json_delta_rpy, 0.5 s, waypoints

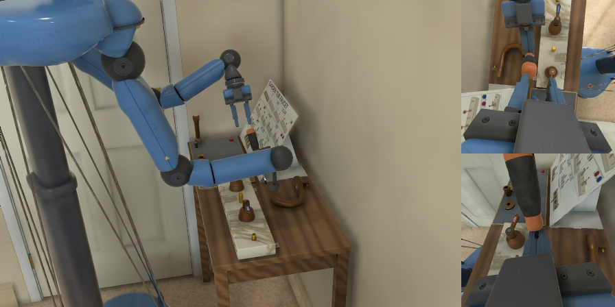R 523 -228 160, 30 81 -51, 95 -30 8, 5. L 527 -137 284, -16 -46 -87, -83 54 -13, 34. Base. Camera -456 -1406 1009, 52 72 -47, 79 -61 -6

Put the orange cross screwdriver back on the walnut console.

{"right": {"position": {"x": 6.5, "y": -152.9, "z": -77.6}, "rotation": {"roll": -33.8, "pitch": 6.6, "yaw": 7.9}, "grip": 0.00}, "left": {"position": {"x": -27.3, "y": 17.3, "z": -136.2}, "rotation": {"roll": 24.5, "pitch": -8.3, "yaw": -2.7}, "grip": 0.34}, "base": {"forward": -0.1, "left": 0.0, "turn_left": 0.0}}
